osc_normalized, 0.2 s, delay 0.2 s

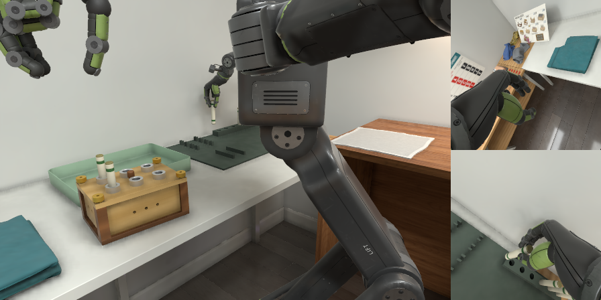R 372 -680 921, 0 0 -100, 88 -47 0, 10, tips 15 33 125, 24 57 125, 7 59 126, -10 42 56, -22 42 51. L 203 478 1179, 1 1 -100, -94 -34 -1, 34, tips 15 -22 125, 24 -71 125, 6 -71 125, -10 -40 66, -21 -39 59. Base. Camera -26 768 1192, 22 -92 -31, -97 -22 -3

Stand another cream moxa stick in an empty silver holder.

[0.093, 0.267, 0.039, 0.009, 0.007, 0.016, 1.00, 0.000, 0.000, 0.000, 0.000, 0.000, 0.000, 0.000, 0.000, 0.000, 0.000, 0.000, 0.000, 0.000, 0.000, 0.000, 0.001, 0.002, -0.001, 0.000, 0.000, 0.000, 0.30, 0.000, 0.000, 0.000, 0.000, 0.000, 0.000, 0.000, 0.000, 0.000, 0.000, 0.000, 0.000, 0.000, 0.000, 0.000, 0.000, 0.000, 0.000]
